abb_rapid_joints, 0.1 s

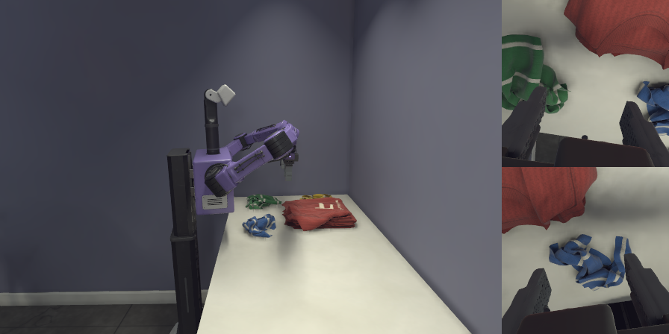R joints 126 26 79 104 -21 -107 116, 401 -29 1071, -4 1 -100, -14 -99 0, 75. L joints 112 59 91 110 -20 -135 96, 436 240 1070, -5 1 -100, -14 -99 0, 76. Torso joints 705. Base. Camera 57 -1548 1456, 11 97 -21, 99 -12 -3
T_ROB_R: MoveAbsJ [125.8,25.8,78.9,104.0,-21.3,-106.7,116.0], vmax, fine, tool0;
T_ROB_R: g_MoveTo 75.5;
T_ROB_L: MoveAbsJ [112.0,59.3,90.9,110.2,-19.9,-135.0,96.2], vmax, fine, tool0;
T_ROB_L: g_MoveTo 75.5;
Set_torso [705.3];
Set_base [0.0,0.0,0.0];

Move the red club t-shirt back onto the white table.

T_ROB_R: MoveAbsJ [120.6,29.4,77.2,109.8,-30.7,-101.7,115.3], vmax, fine, tool0;
T_ROB_R: g_MoveTo 69.0;
T_ROB_L: MoveAbsJ [103.6,63.3,92.8,114.0,-30.9,-128.1,90.2], vmax, fine, tool0;
T_ROB_L: g_MoveTo 69.6;
Set_torso [704.0];
